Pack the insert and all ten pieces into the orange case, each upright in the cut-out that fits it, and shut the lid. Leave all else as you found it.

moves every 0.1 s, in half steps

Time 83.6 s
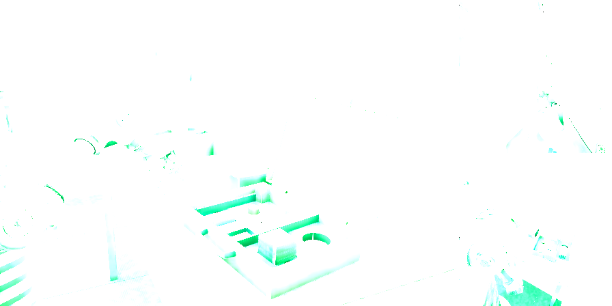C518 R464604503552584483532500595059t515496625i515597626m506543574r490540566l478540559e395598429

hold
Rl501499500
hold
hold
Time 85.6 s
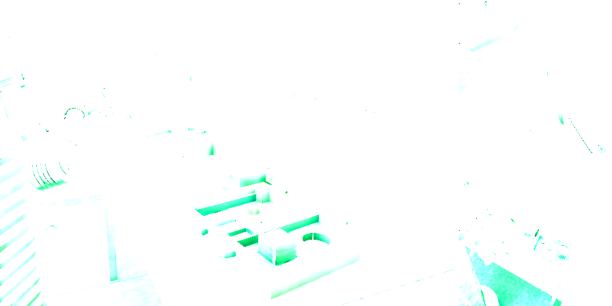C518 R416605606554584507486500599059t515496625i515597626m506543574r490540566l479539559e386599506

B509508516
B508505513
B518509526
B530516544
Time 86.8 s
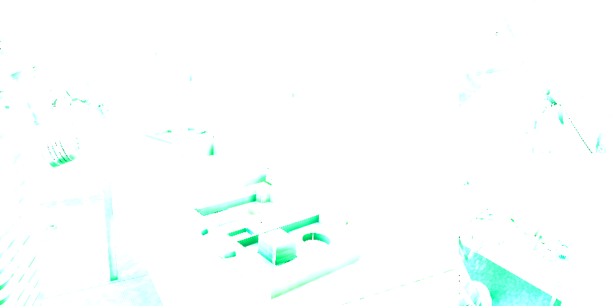C518 R381604653551584521462500593059t515496625i515597626m506543574r490540566l479539559e375598551

hold
hold
hold
hold
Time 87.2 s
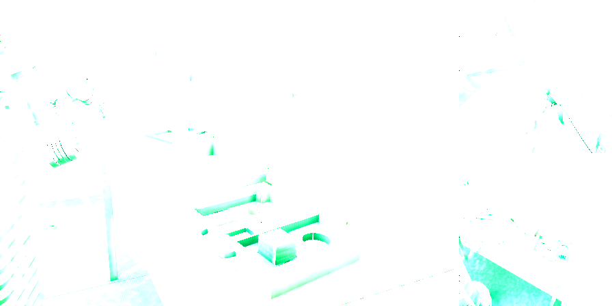C518 R381605653551584521463500593059t515496625i515597626m506543574r490540566l479539559e375598551

R505502519
R515502544
R524500568
R527500580
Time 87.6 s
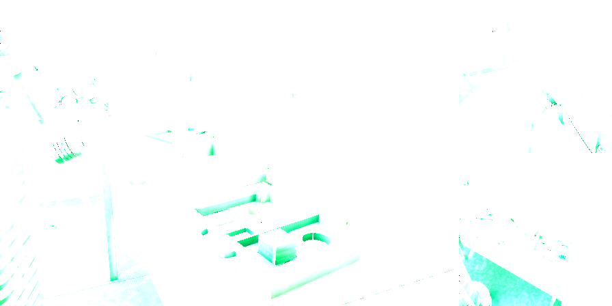C518 R385605663551584520463500593059t515496625i515597626m506543574r490540566l479539559e377598558

R526500578
R523502566
R516500549
R512500536
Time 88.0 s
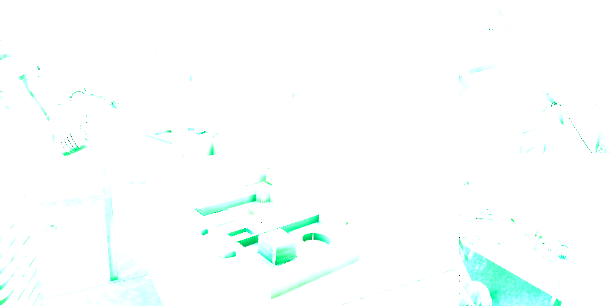C518 R389604675551584520463500593059t515496625i515597626m506543574r490540566l479539559e377596571

R505500519
R500502508
hold
hold
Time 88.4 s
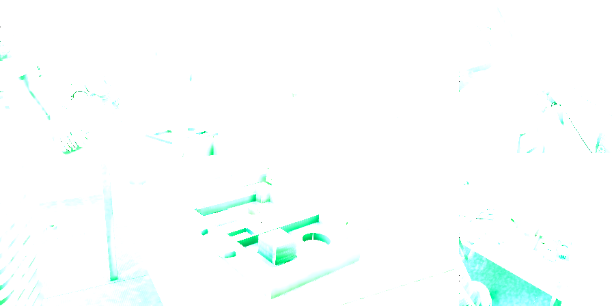C518 R390604677551584521463500593059t515496625i515597626m506543574r490540566l479539559e376595574

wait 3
R499502498
hold
hold
R498500499
hold
hold
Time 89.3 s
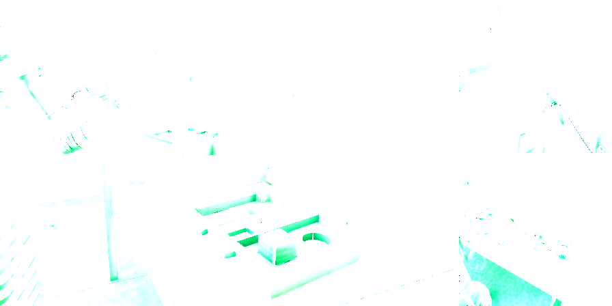C518 R390604677551584521463500593059t515496625i515597626m506543574r490540566l479539559e377595573

R507526504
R517550508500498500500
R521562509
R517556508
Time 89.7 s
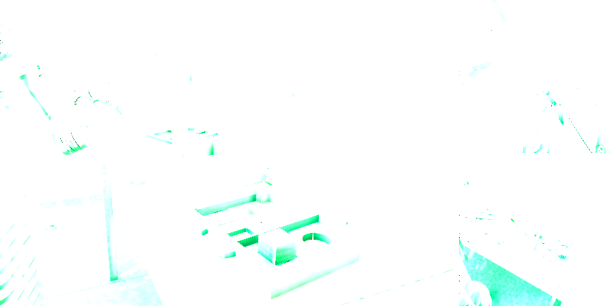C518 R392611678550584521462500592059t515496625i515597626m506543574r490540566l479539559e378595571

R512546505
R507534504
R504518501
R500508500
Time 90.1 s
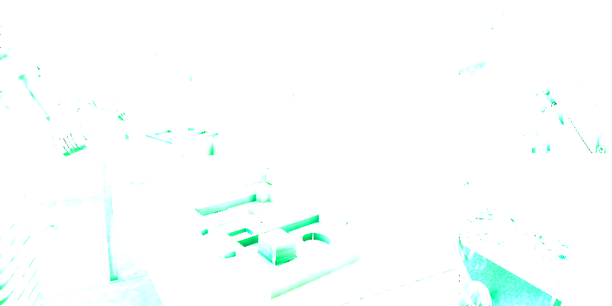C518 R395619679550584521462500592059t515496625i515597626m506543574r490540566l479539559e377596570

hold
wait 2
Rt501505500i500495500
Rt501511500i500489500
Rt501511500i500489500
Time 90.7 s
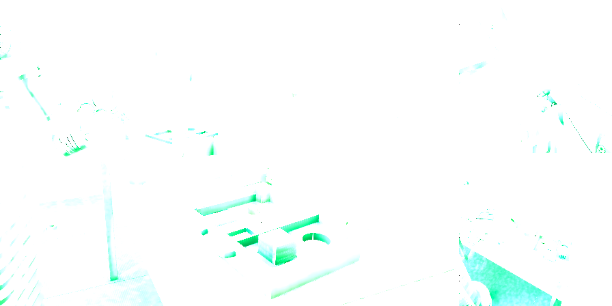C518 R395619679550584521462500592048t515504625i515589626m506543574r490540566l479539559e377596570

Rt500510500i500490500
Rt500501500i500499500
Rt499507500i500493500m500500498r500500498l500501499
Rt500514500i501486500m500500497r500500497l500500497
Rt500516500i501484500m500500497l501500497
R500498500t501518499i501482499m500500497r500500497l501500497
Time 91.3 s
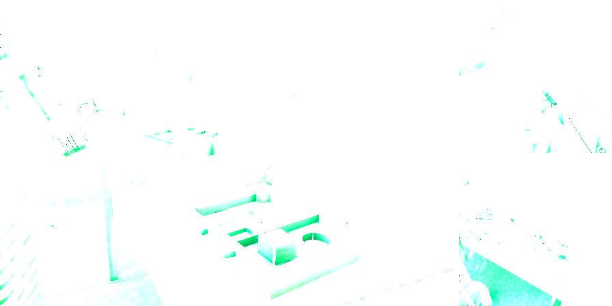C518 R395619679550584521462500592043t515506625i515586626m506543571r490540563l479539557e377596570

R502480499m500500497r500500497
R506458500m500500497l500500498
R523434502500502500500m500500497r500500497l500500498
R543420504500506500500
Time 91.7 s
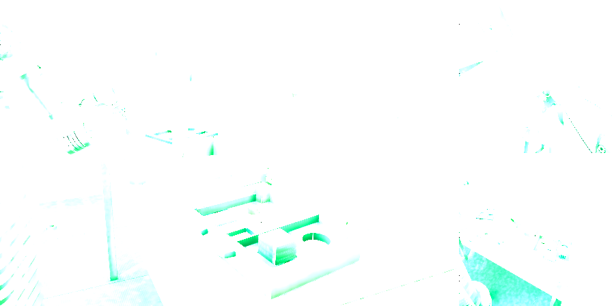C518 R397612679550584521462500593043t515507625i515586626m506543567r491540560l479539554e382593572

R560412506500508500500m500500497r500501497l500501498
R566416506500508500500
R571418507500506500500
R573420506500506500500m500501498r499501499l500501499
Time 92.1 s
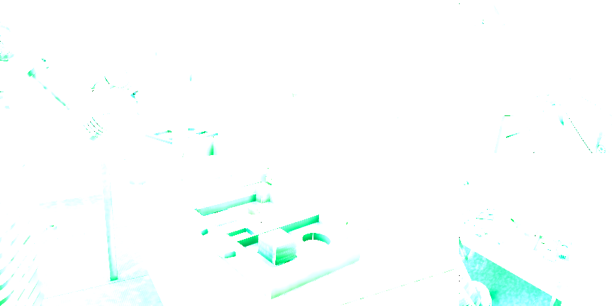C518 R410595680551584518467500594043t515507625i515586626m506543565r491541558l479540552e398582575

R575420508500506500500
R573422506499508498500
R573422506499508498500m500501499r500501499l500501499
R571422507500508500500
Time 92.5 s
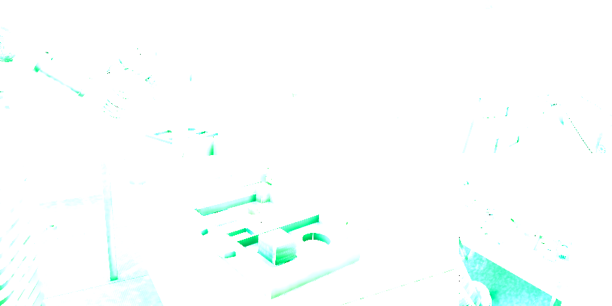C518 R426579682552584515472500596044t515507625i515586626m506545563r490542557l478541551e410567578

R566428506500506500500
R557438504500504500500
R545452504500504500500
R532462503
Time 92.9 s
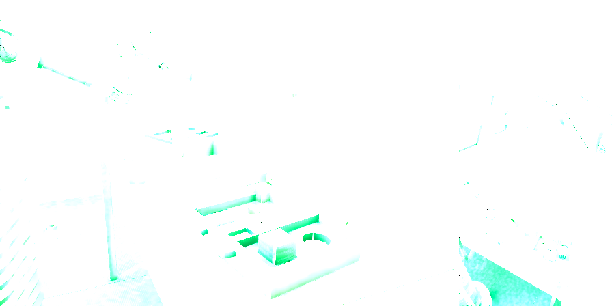C518 R438566683552584513475500597044t515507625i515586626m506545562r490542556l478542551e414558581

R515482502
R504494499501500498500
hold
hold
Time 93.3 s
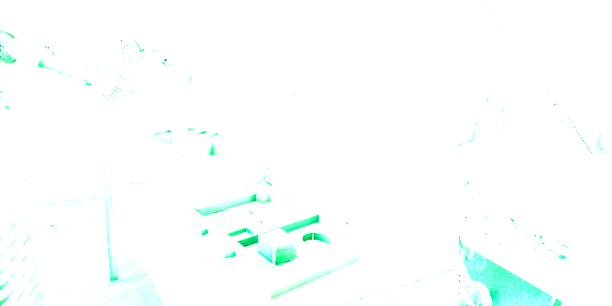C518 R440563683553584513476500597044t515507625i515586626m506545562r490542556l478542551e415556582

hold
B500500497
B501499488
B502497474
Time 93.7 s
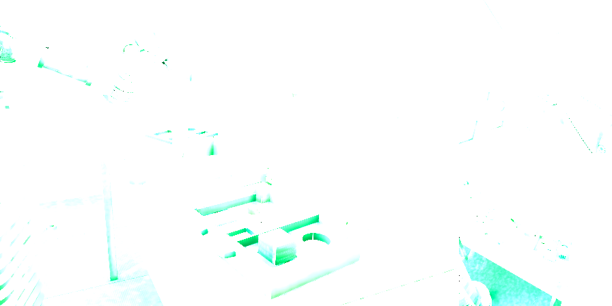C518 R442563681553584513477500597044t515507625i515586626m506545562r490542556l478542551e415556581

B503496460
B503495448
B504494438
B505493431
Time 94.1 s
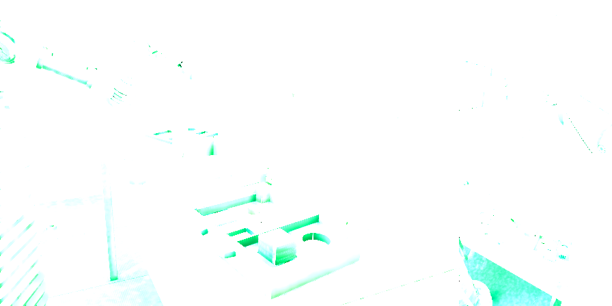C518 R462563661555584505491500600044t515507625i515586626m506545562r490542556l478542551e421556566

B505493425
R498500501 B505492422
B505492423
B505493425
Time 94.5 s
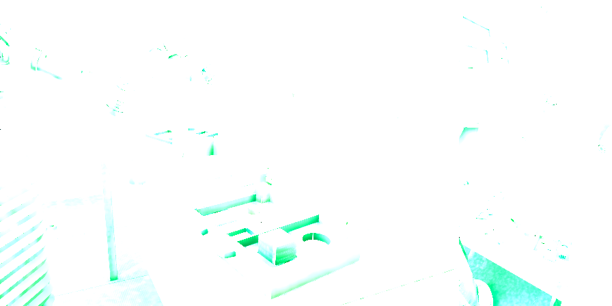C518 R487563625554584493513500599044t515507625i515586626m506545562r490542556l478542551e425556541

B505494430
B504494438
B503495449
B503496461
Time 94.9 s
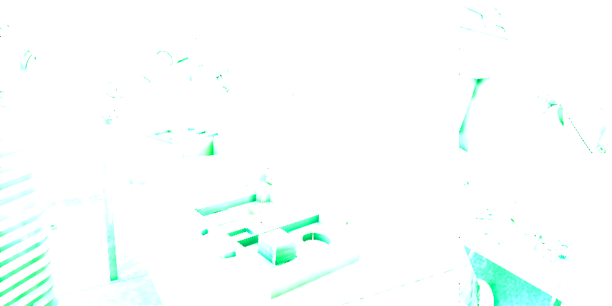C518 R500563592552584483531500595044t515507625i515586626m506545562r490542556l478542551e425556520

B502497473
B501499487
B501500492
B502500485
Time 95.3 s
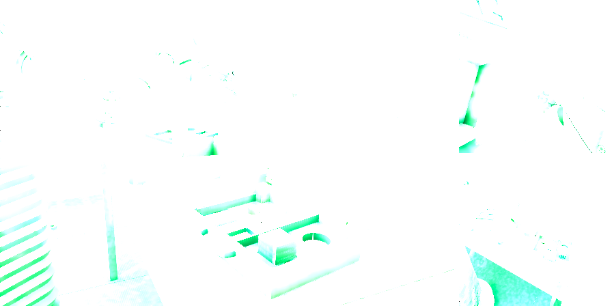C518 R503563581551584480536500593044t515507625i515586626m506545562r490542556l478542551e424556514

B503499471
B505498456
B506497445
B507497435
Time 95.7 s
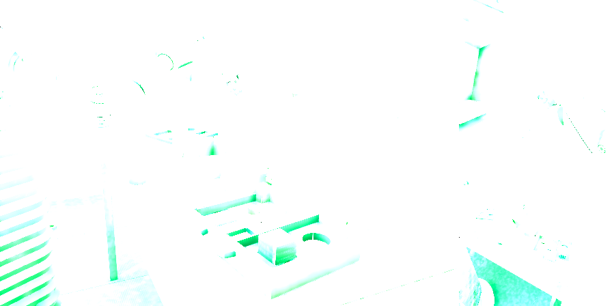C518 R507563559548584474547500588044t515507625i515586626m506545562r490542556l478542551e420556502

B508497430
B509497424
B509497422
B508497423
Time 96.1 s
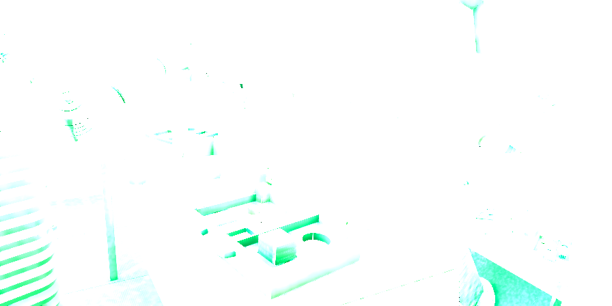C518 R507563519542584465565500576044t515507625i515586626m506545562r490542556l478542551e410556482

B508497427
B508497432
B507498442
B505498451
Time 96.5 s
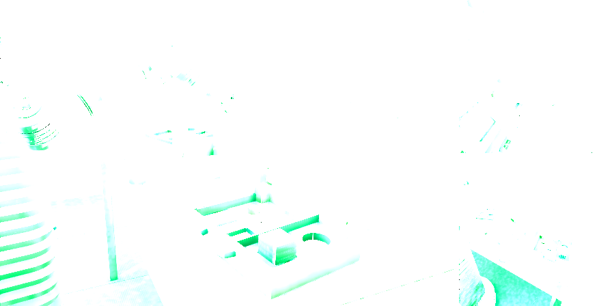C518 R501563486535584458577500564044t515507625i515586626m506545562r490542556l478542551e397556465

B504499464
B502499477
hold
hold
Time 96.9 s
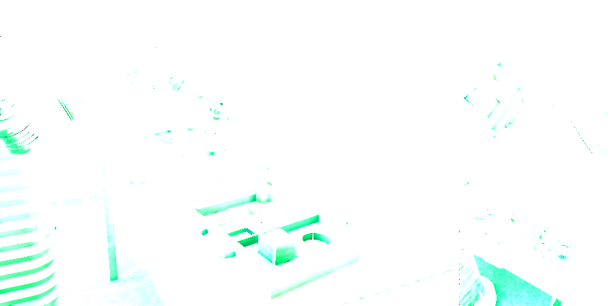C518 R495563470531584455583500556044t515507625i515586626m506545562r490542556l478542551e391556460

hold
hold
hold
R506522498
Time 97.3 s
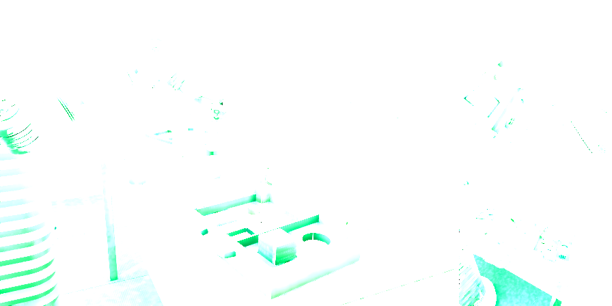C518 R495563470531584455583500556044t515507625i515586626m506545562r490542556l478542551e391556460

R513546496
R521574494
R526584490
R528592490
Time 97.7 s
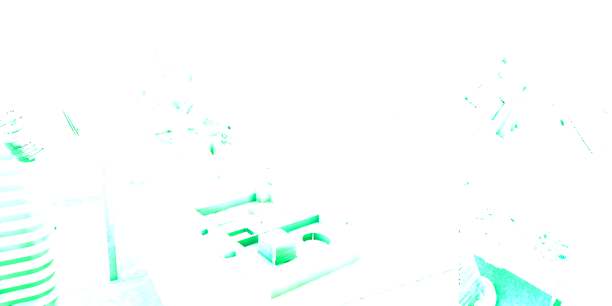C518 R500578468531584455583500556044t515507625i515586626m506545562r490542556l478542551e392563465

R526590490
R524584491
R521572492
R515554496
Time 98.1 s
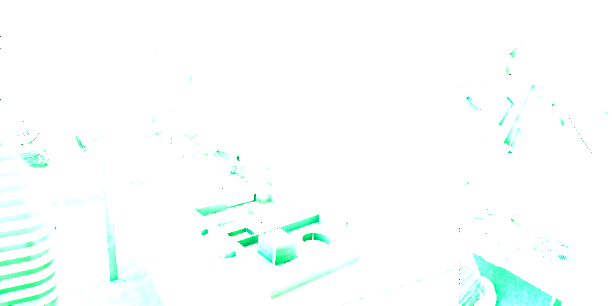C518 R505593466530584455583500556044t515507625i515586626m506545562r490542556l478542551e393569472

R510538497
R506520498
R502506499
hold
hold
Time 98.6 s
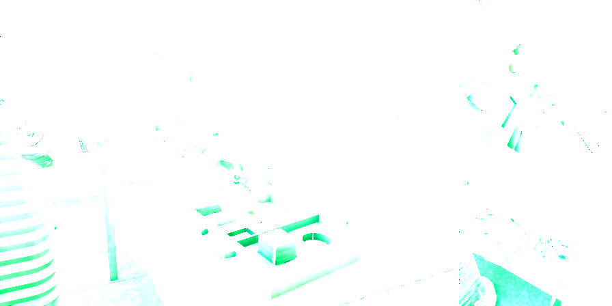C518 R506598465531584455583500556044t515507625i515586626m506545562r490542556l478542551e394570475

R500518500505502509500
R502538499507502517500
R502550499510500522500
R502548499510500522500
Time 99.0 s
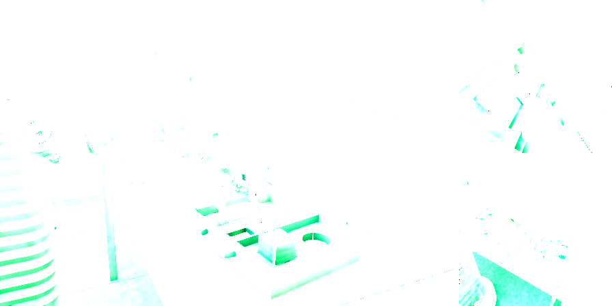C518 R507605465522588458583505555044t515507625i515586626m506545562r490542556l478542551e399569480

R500540500509500518500
R499532502505500511500
R499526502
R499520502
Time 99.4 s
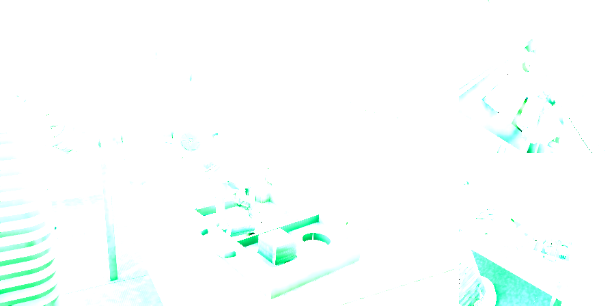C518 R507611465514592462582510556044t515507625i515586626m506545562r490542556l478542551e404566485

R504512499
R508506498498500499500
R504506501493500490500
R495508505488500479500
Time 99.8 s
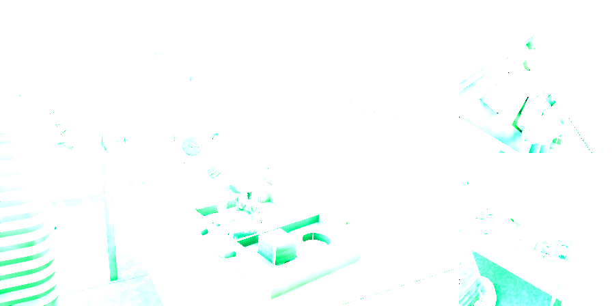C518 R508614465516590461583510556045t516506625i515585626m506545562r490542556l478542551e404566486

R488512508485500471500
R486514508488500472500t499519499i501484499r500501499
R489514505493500481500
R493510504
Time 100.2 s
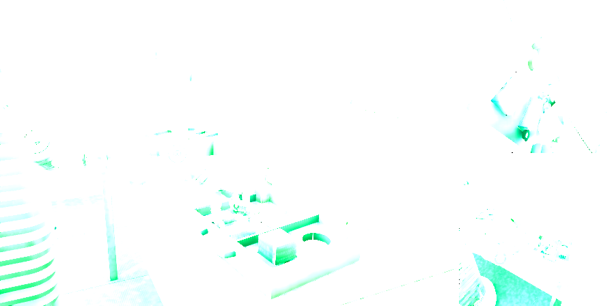C518 R507616465530583454583501555044t515506625i515585626m506545562r490543556l478542551e393576481

R497506503
hold
hold
R498502501t501509500i501492500
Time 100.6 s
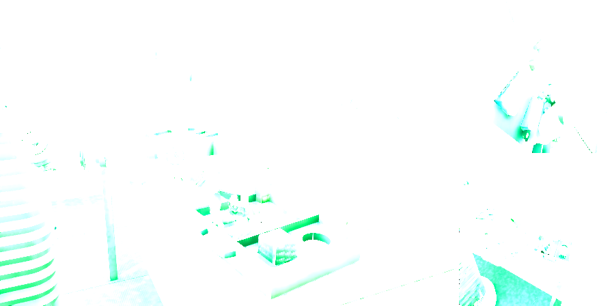C518 R506616466532582453583499555044t514506625i515585626m506545562r490543556l478542551e393576481

R498500501t501500500i501500500
R498498501t500498500i500502500
R499494502t500496500i500503500
R499478502
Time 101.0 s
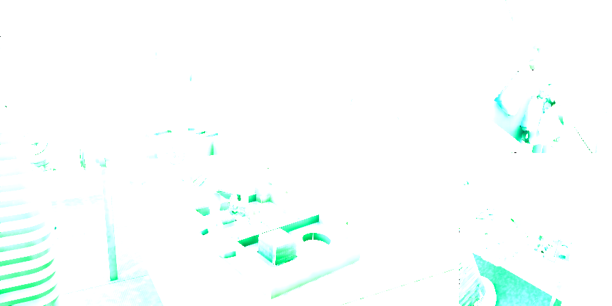C518 R506616466531583453583499555047t514504624i515588626m506545562r490543556l478542551e393576481

R499458504i500502500
R498432515i500502500m500499504r500498504l500499503
R496414528t501500500i500503500m500498507
R495404541m500499508r500498507l501498506
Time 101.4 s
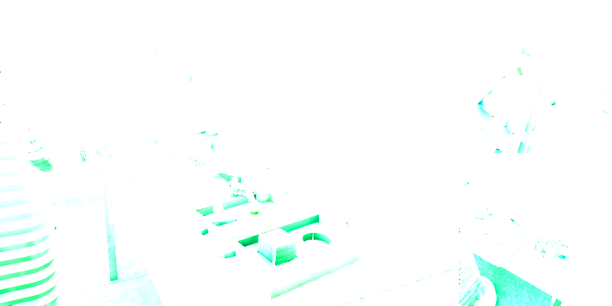C518 R506604468532582453583499555051t514502624i515591626m506544566r490541559l478541553e393574478

R495402547m500500507l500499503
R494404552m500500505r500500504l500500503
R493406554r500500502l500500502
R494406558r500500502
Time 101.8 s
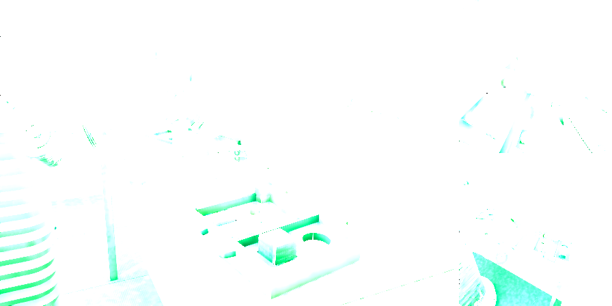C518 R505584478532582453583499555051t515502625i515592626m506543574r490541564l478540557e397572480

R494408558r500500502
R494410558l500500501
R492408559
R493414554
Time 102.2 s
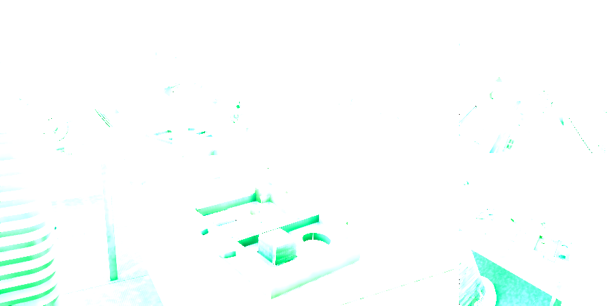C518 R504568488532583453583499555051t515502625i515592626m506543574r490541566l478540558e404568490

R493426548
R494442537l501499501
R495460526
R498478513
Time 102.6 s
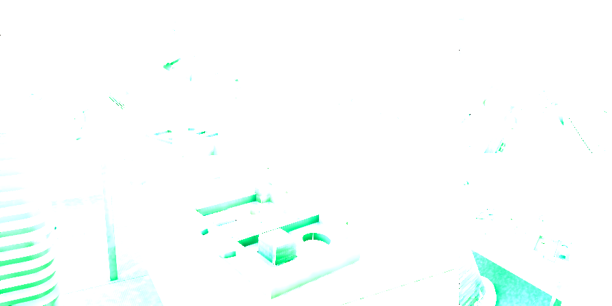C518 R503554497532583453583499555051t515502625i515592626m506543574r490541566l479539559e410564499

hold
hold
hold
B500503504
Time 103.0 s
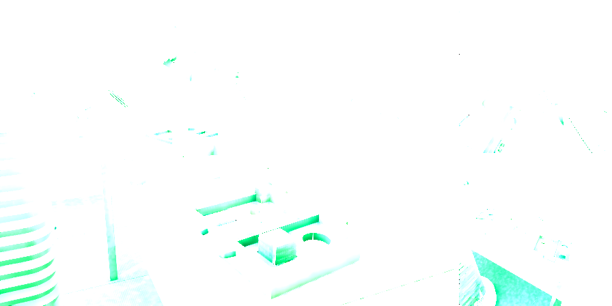C518 R503552498531583453583499555051t515502625i515592626m506543574r490541566l479539560e411564500

B498510516
B496521534
B494532550
B493539561
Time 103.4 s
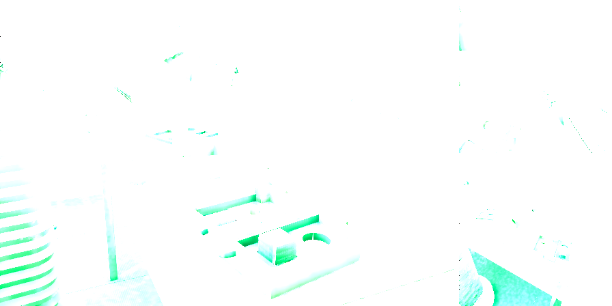C518 R503552520535583456578499562051t515502625i515592626m506543574r490541566l479539560e410564515

B492543568
B491543567
B492540562
B494533551
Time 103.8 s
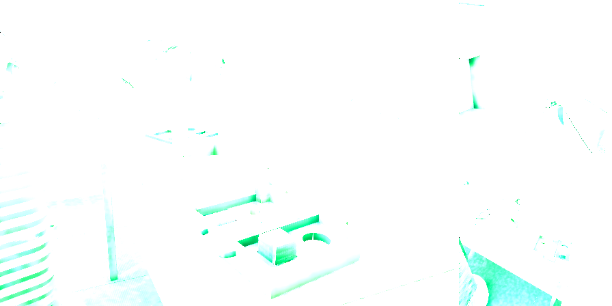C518 R493552577544582464563500577051t515502625i515592626m506543574r490541566l479539560e405564548

B496523537
B497511519
B500506511
B502511519
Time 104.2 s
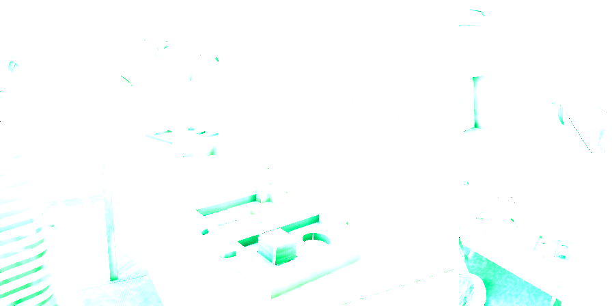C518 R490552590546583467559499581051t515502625i515592626m506543574r490541566l479539560e402564559

B505522537
B506533553
B507541563
B506544567
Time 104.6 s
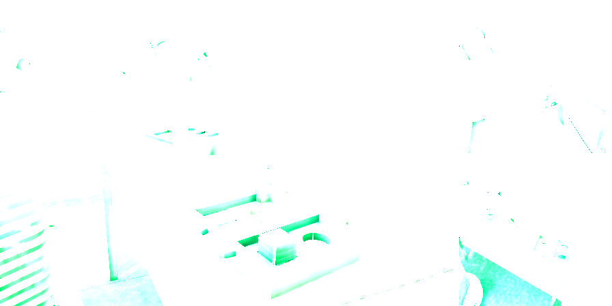C518 R476552633551583475545499589051t515502625i515592626m506543574r490541566l479539560e396564585

B506543567
B505538561
B505531549
B504521533
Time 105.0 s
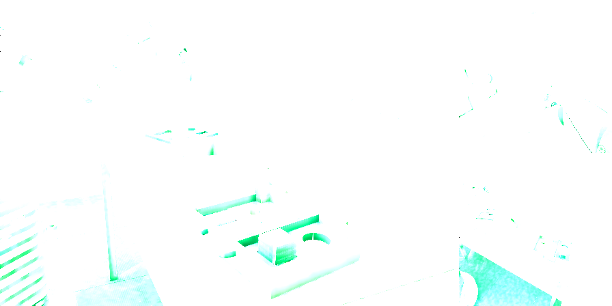C518 R458552671554582483531500595051t515502625i515592626m506543574r490541566l479539560e384564614

B502509515
hold
R502502493
hold
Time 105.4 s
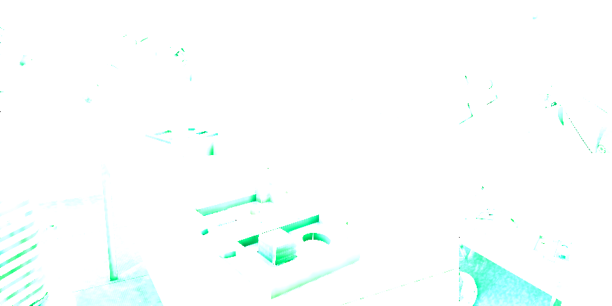C518 R455552676554583484529499596051t515502625i515592626m506543574r490541566l479539560e382564619

hold
hold
hold
hold
R495526505500506500500t500504500i500497500
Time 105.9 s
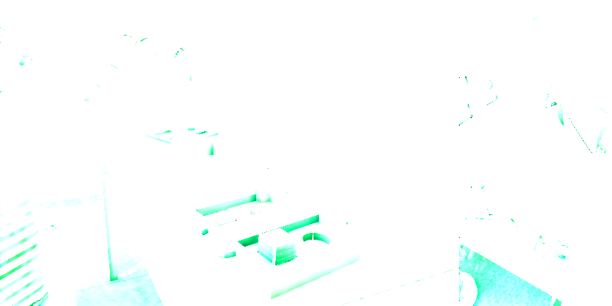C518 R454552676554583484529499596051t515502625i515592626m506543574r490541566l479539560e382564619

R492552515499512498500t500511500i500490500
R486582525499518498500t500511500i500490500
R487594529499524496500t500511500i500490500
R486602531497526497500t500510500i500489500
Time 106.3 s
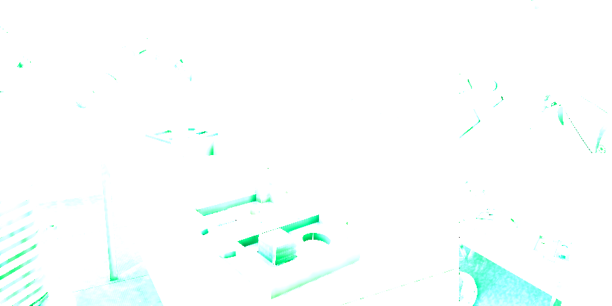C518 R453566680553582478540499592035t515513625i515581626m506543574r490541566l479539560e375571622

R486604531497526497500t500509500i500489500
R486604531499526496500t500508500i500494500
R487602529499526496500t500502500i500496500
R487592527499522498500
